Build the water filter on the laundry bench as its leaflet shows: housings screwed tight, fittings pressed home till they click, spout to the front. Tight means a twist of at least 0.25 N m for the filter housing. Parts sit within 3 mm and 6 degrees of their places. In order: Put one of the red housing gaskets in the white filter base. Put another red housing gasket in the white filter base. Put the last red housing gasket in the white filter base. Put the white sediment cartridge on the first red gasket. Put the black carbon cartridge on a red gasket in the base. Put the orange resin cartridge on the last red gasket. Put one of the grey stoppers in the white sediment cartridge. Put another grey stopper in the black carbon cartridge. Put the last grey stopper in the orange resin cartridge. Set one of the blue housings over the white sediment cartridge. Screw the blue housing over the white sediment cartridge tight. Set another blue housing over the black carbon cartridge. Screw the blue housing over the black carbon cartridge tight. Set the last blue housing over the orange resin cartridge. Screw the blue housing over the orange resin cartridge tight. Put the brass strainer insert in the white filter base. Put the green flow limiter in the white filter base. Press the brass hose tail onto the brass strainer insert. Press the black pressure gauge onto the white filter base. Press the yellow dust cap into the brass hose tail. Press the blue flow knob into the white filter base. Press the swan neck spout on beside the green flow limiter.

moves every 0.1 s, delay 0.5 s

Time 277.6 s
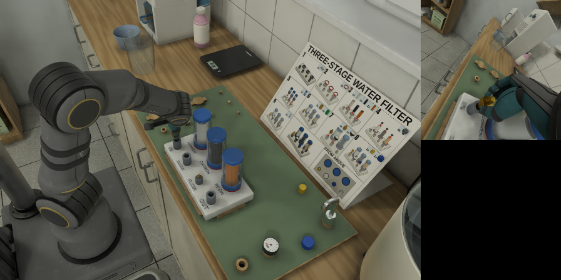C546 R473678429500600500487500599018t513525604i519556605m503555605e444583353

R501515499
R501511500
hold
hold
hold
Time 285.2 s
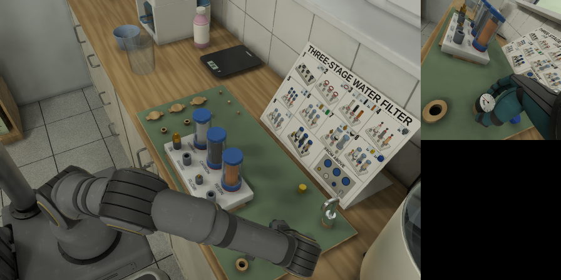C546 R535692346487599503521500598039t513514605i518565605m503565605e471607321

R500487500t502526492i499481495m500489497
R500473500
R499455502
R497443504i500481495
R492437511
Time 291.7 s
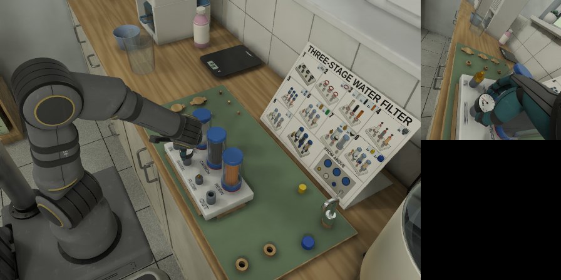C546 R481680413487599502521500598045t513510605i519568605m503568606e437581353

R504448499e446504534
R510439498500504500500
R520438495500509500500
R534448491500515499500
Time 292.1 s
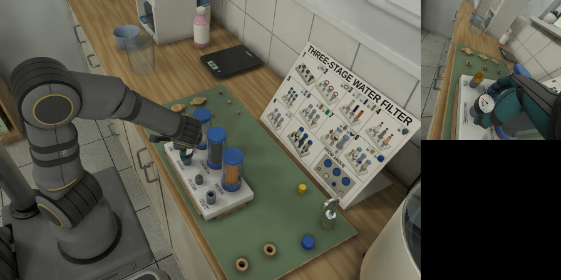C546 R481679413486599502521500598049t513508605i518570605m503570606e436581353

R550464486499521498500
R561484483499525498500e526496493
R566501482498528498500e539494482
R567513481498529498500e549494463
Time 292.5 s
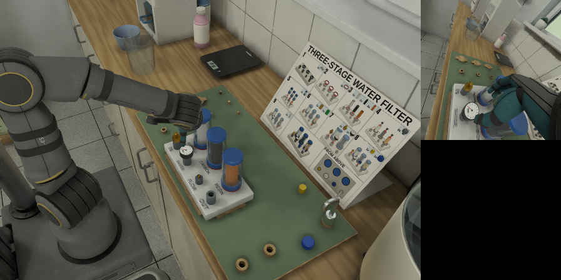C546 R483661412487599503524500597049t513509605i518570605m503570606e420582363

R567516481498529496500e558499444
R568515482499528495500e560506446
R568517485499528495500
R568521486498528496500
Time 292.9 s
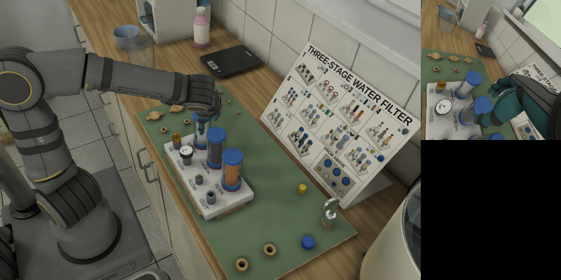C546 R499650408490599504546501589049t513509605i518570605m503570606e420582365

R567523486497528497500
R565524485497527497500
R563526485497527497500
R557532486497524498500
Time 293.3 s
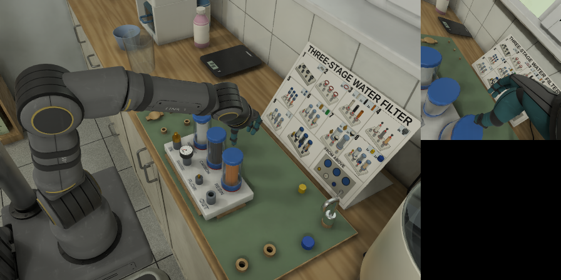C546 R522655402494600504573502568049t513509605i518570605m503570606e439581349

R548539488497521498500
R537546490497516498500
R526550493498511498500
R517548496499507499500
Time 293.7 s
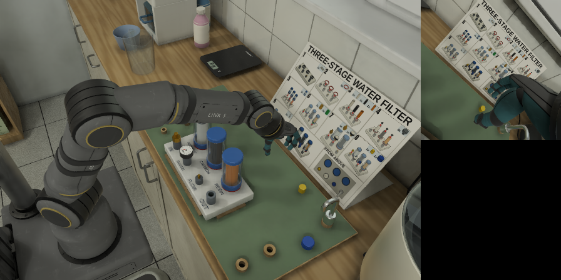C546 R545663397497600503591501541049t513509605i518570605m503570606e456587348

R509542498499504499500
R504530499
R501517500
hold
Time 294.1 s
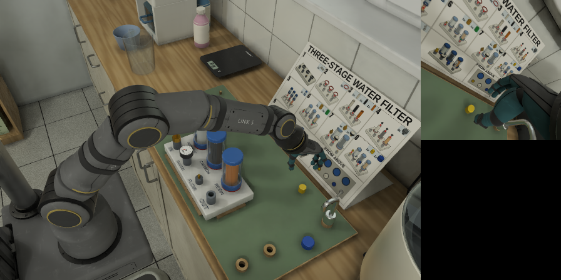C546 R561676393499600501598501518049t513509605i518570605m503570606e469596355

hold
hold
hold
hold
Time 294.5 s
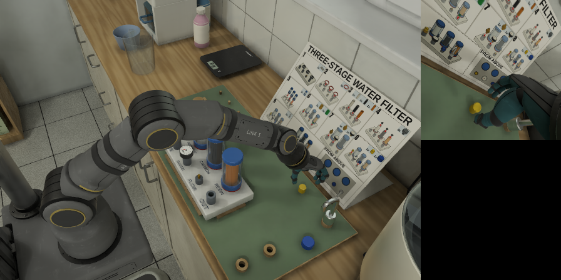C546 R564689392500600500599501513049t513509605i518570605m503570606e475603361

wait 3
R498506500t500504500i500495500m500495500
R497513500
R497518500t499504500i500495500m500494500
R499517500t499504500i500495500m500495500
R500511500t500504500
Rt500504499m500498499
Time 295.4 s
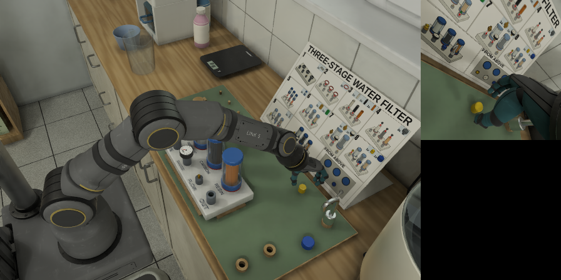C546 R564690392500600500599500513049t513509605i518570605m503570606e475603361

Rt501512498i500492499m500495499
Rt500502500i500498500m500499500
Rt500499500i500501500m500501500
Rt499499500i500499500m500498500
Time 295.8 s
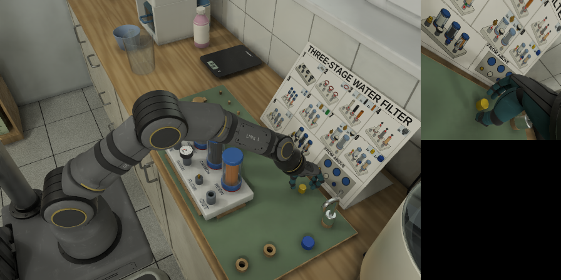C546 R563695392500600500599500513039t513513605i518564605m503564606e476605363

Rt500506500i500492500m500492500
Rt500511500i500488500m500488500
Rt500510500i500492500m500490500
Rt500501500i500497500
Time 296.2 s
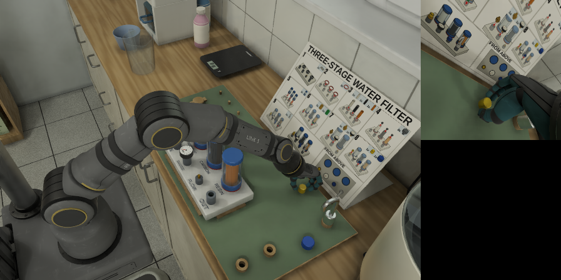C546 R563696392500600500599500513025t513521604i518558605m503560605e477605364

Rt501502499i500496498m500500499
Rt501510496i499491496m501498498
Rt501515495i499490496
R500498500
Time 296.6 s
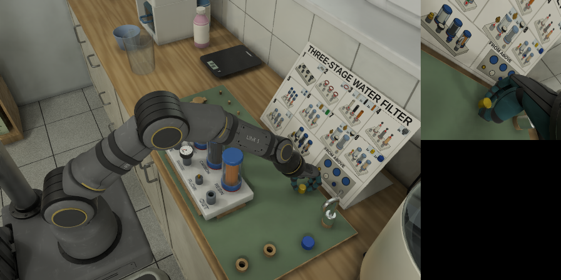C546 R563696392500600500599500513018t513523604i518553605m503555605e477605364

R500487500m500497499
R499474500t502513496
R497456500500499500500i500490497m500496499
R493444502500498500500t502514496
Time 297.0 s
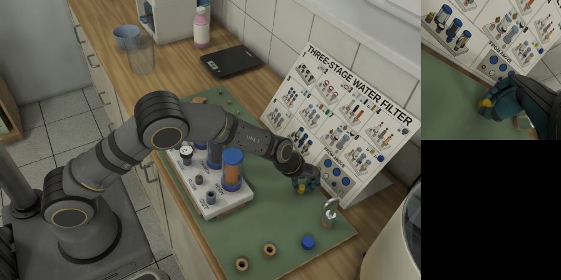C546 R563696392500600500599500513014t513524604i518551605m503551605e477605364

R486438506500494500500
R477439510500491500500t502515495i499489496m500496498
R465446515500486501500t502517494i499487495m500495497
R455455518500482501500
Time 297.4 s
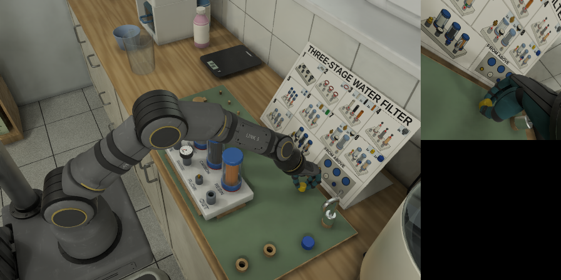C546 R563693392500600500599500513012t512526604i517551605m503551605e476604363

R446467522500479501500t502518494i499486495m501494498
R441477524500477501500
R438485526500476501500
R438490526500475501500
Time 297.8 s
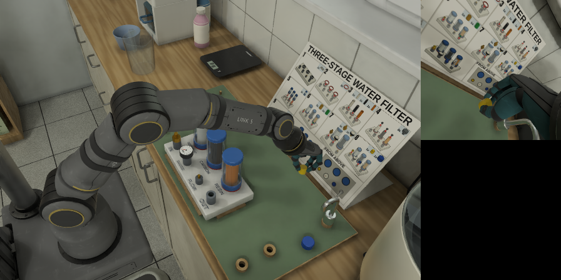C546 R559673394501600500598500519012t513526604i518551605m503551605e468595358

R437491526500475501500
R437492526500475501500
R437492526500475501500
R437492526500475501500
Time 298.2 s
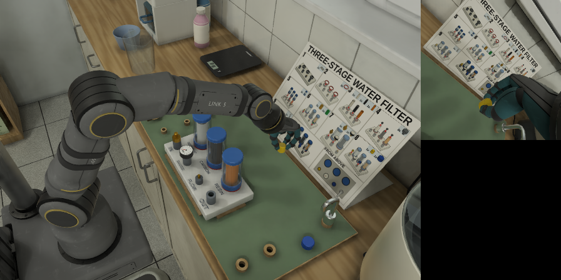C546 R542660401501600500592500540011t513526604i519550605m504550605e454586353

R438491526501475501500e450500519
R437491527501475501500
R438494526501475501500
R439499526500476501500
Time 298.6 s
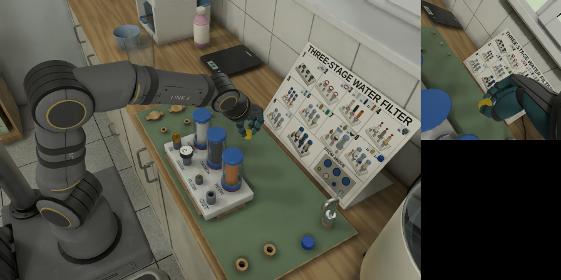C546 R520656409500600499576500565011t513526604i519550605m504550605e439581353

R445510523500478501500
R453522520500481501500
R466535514501486501500
R477542509501490501500
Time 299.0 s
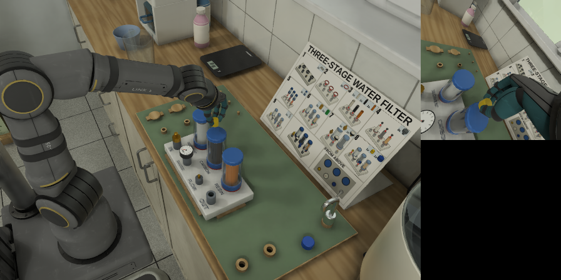C546 R499654418501600499554500584011t513526604i519550605m504550605e422581359

R488541505
R495534502t503519494
R499521500500499500500
R501510499
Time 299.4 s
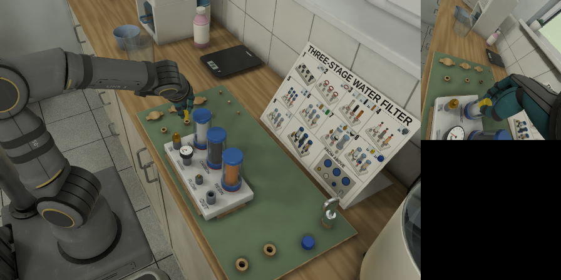C546 R479656426501600499530501595011t513526604i519550605m504550605e413582359

hold
R501500500
hold
hold
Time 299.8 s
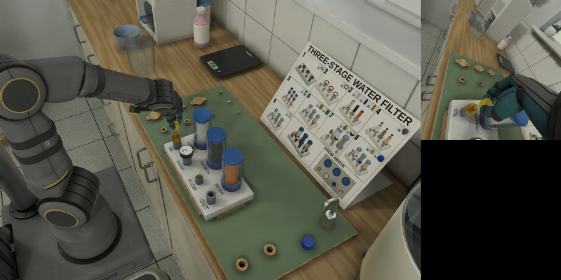C546 R473670429500600500522500598011t513526604i519550605m504550605e422581357

R500500501
R500501502
R500505502
R501509501
R501512500
R501513499
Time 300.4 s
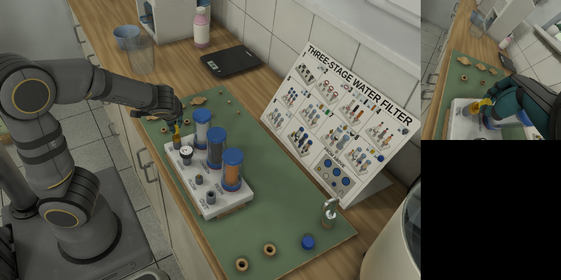C546 R473672429500600500521500598011t513527604i519550605m504550605e425580357

R501514500
R501513500
hold
R500506500
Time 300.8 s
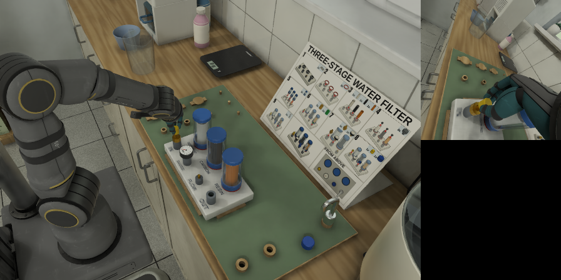C546 R473674429500600500522500598011t514527604i519550605m504550605e427580357

hold
hold
hold
R501501500
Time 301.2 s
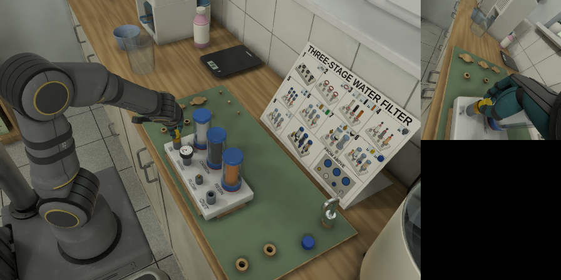C546 R473678429500600500521500598011t514526604i519549605m504550605e432581357

R501498500
R501498500
hold
Rt502520492m500495498
hold
R500499500
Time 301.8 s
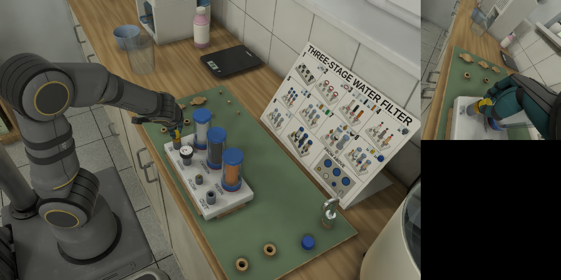C546 R472678429500600500521500598011t514526605i519549605m504550605e432581357

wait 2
Rt502515495i499491497m500497499
Rt501505499i499497499m500499500
Rt500499500i500501500m500501500
R501499500t500499500i500501500m500501500
Rt500499500i500502500m500502500
Rt500499500i500502500m500503500
Rt500495500i500507500m500507500
Rt500489499i500512500m500512500
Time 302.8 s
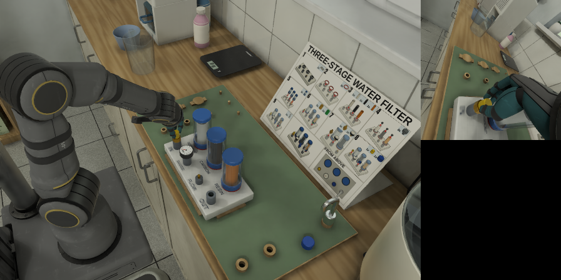C546 R472678429500600500521500598012t514526604i519550605m503550605e431581357

Rt500487499i500514500m500513500
Rt500492500i499510500
hold
hold
hold
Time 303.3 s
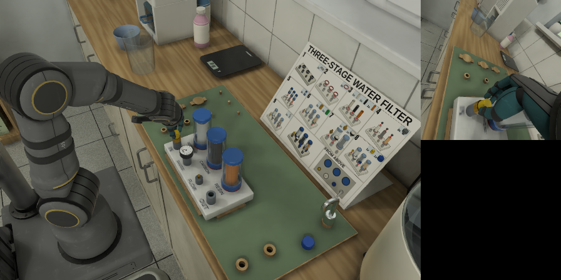C546 R472677429500600500521500598019t513522605i519553605m503554605e431581357

hold
R501498500
R501487500
R502474499
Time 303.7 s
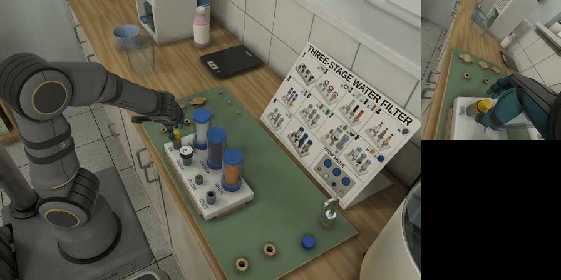C546 R472677429500600500521500598043t513511605i518567605m503567605e431581357

R505457495500502500500e454502504
R510447490500504500500e449505506
R520447481500508500500e456507507
R531453472500512501500e471507506
R541467463500516501500
R547480457499519501500
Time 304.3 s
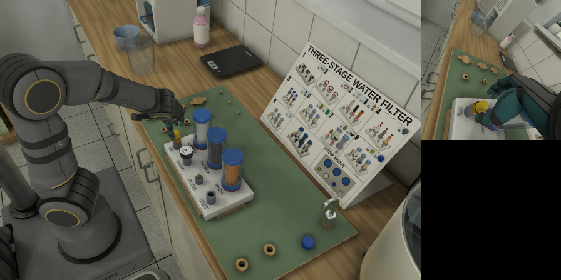C546 R473674429500600500521500598043t513511605i518567605m503567605e427580357

R550491454499520500500
R551497453499521500500
R551499453500521500500
R551499453500521500500
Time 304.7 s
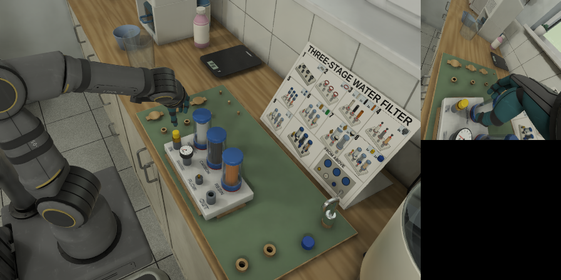C546 R478657424500600500529500596043t513511605i518567605m503567605e412582359

R551499453500521499500
R552499453499521499500
R551500453499521499500
R551499453500520500500
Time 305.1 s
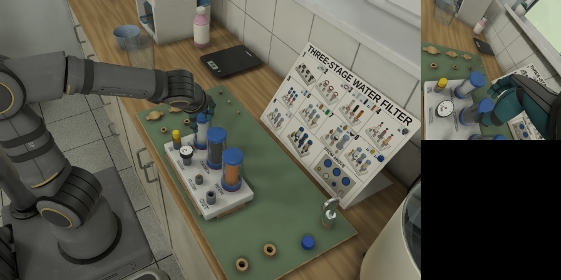C546 R495651409500600500550500587043t513511605i518567605m503567605e414582359

R551499453500521500500
R551499453500521500500
R552500453499521499500
R551501454499520499500
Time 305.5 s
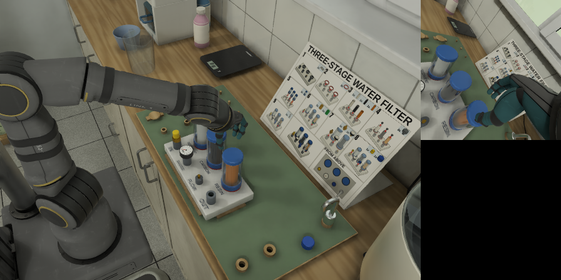C546 R512651393500600500570500571043t513511605i518567605m503567605e423581357

R550505456500520499500
R547511458500519499500e537513480
R542522462500517499500
R536531467499515499500
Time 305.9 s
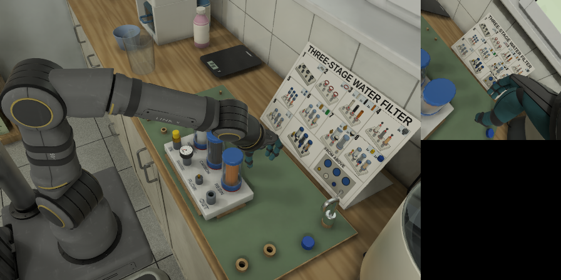C546 R530651377499600500585501552043t513511605i518567605m503567605e435581351

R528540476499511499500
R521546483499508499500
R513549490500505499500
R508550495
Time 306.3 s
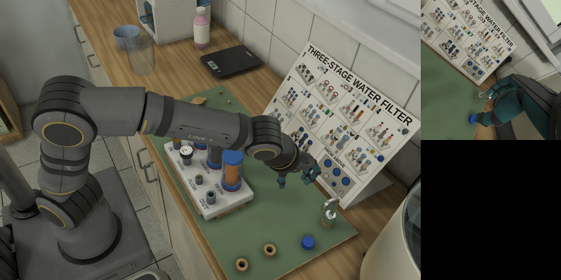C546 R547652362499600500595501531043t513511605i518567605m503567605e448584344

R503549498
R501547500500501500500
R500541500
R500533501
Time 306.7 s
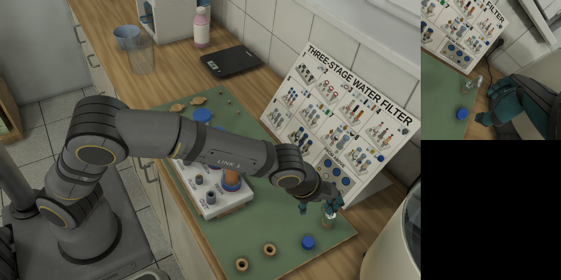C546 R557665352499600500599501516043t513511605i518567605m503567605e459590340

R500521500
hold
R500503500
hold
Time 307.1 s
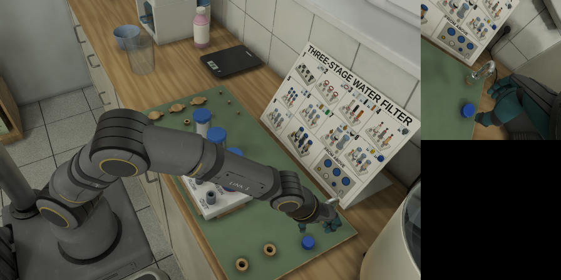C546 R559681351500600500599500513043t513511605i518567605m503567605e466595339

hold
R499507501
R498513502
R498518502
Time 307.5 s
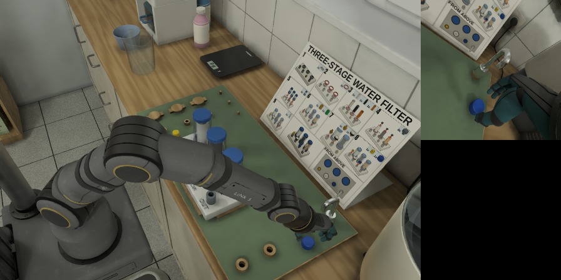C546 R559690351500600500599500513043t513511605i518567605m503567605e470598339

R499517501
R500511500
hold
hold
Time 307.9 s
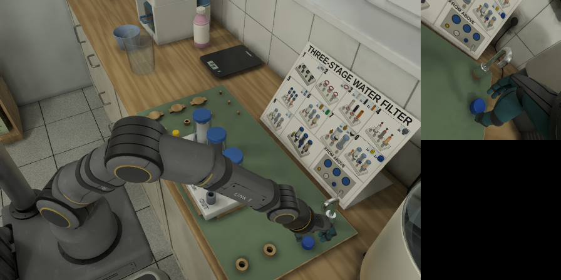C546 R559692351500600500599500513043t513511605i518567605m503567605e470598339

hold
Rt500504500i500497500m500497500
Rt500510500i500491500m500492500
Rt499513500i500488500m500488500
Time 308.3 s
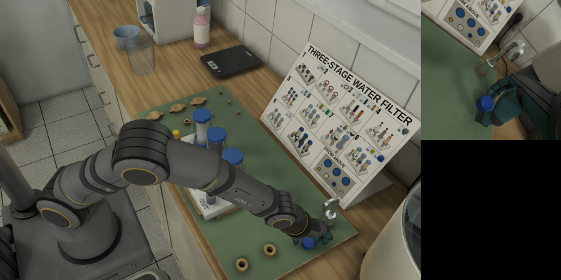C546 R559697351500600500599500513043t513511605i518567605m503567605e473600340

Rt500504500i500495500m500496500
Rt500507498i500496499m500498499
Rt501512497i500493498m500498499
R500498500t502518495i500489497m500495498
R500488500
R500475500t501516495i499488496m501493498
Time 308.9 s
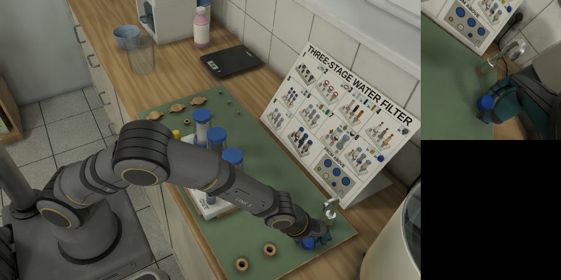C546 R559697351500600500599500513029t513519605i518560606m503560605e473600340

R498458501t501517495i499487496
R495445503500502500500
R489439508500504500500t502518495i499488497
R481439513500507500500t502519494m500493498
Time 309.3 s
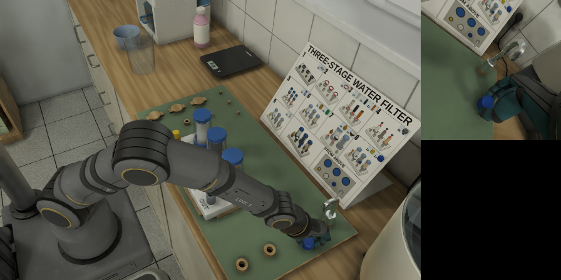C546 R559697351500600500599500513023t513522604i518558605m503559605e473600340

R471445519500510500500
R463452525500514500500
R456462530500517501500
R451471533500519501500
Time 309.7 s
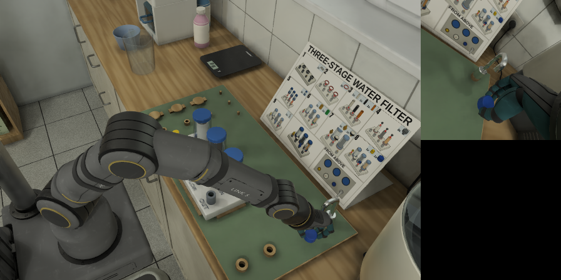C546 R558685351500600500599500512023t513522604i518557605m504558605e467595340

R447479535500519501500
R446484535500520500500
R445486536500520500500
R445487536500521501500
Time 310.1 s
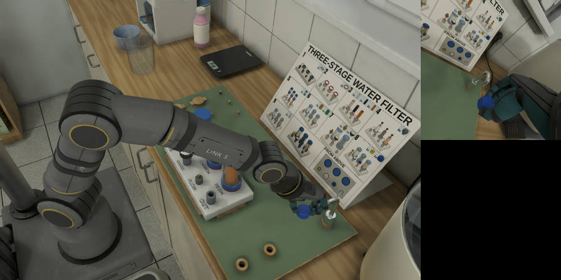C546 R550666357500600500600500502022t513522604i518557605m503558605e453586348

R445487536500521501500
R446489536500521501500
R447494536499520501500e481501503
R448502535499519501500e490501505
